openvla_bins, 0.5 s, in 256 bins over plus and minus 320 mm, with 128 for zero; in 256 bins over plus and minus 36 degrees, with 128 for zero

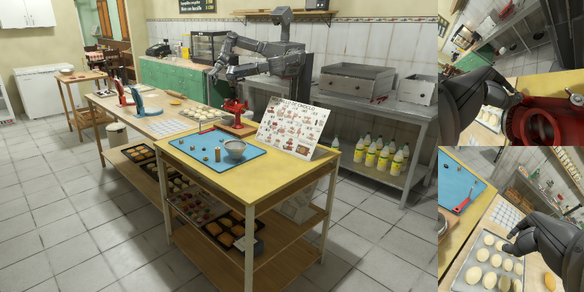R -40 -465 2161, 3 91 41, -88 22 -42, 5, tips 13 27 105, 13 52 105, 6 37 62, -8 34 55, -18 33 50. L 120 -350 2012, 3 90 43, -21 43 -88, 3, tips 23 -30 103, 13 -53 105, 6 -37 59, -8 -34 53, -18 -33 47. Base. Camera 765, -3 -91 -42

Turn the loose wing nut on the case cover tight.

128 128 128 128 128 128 16 128 128 128 128 128 128 128 128 128 128 128 128 128 128 128 128 128 128 128 128 128 0 128 127 128 128 129 128 128 128 127 128 128 127 128 128 128 128 128 128
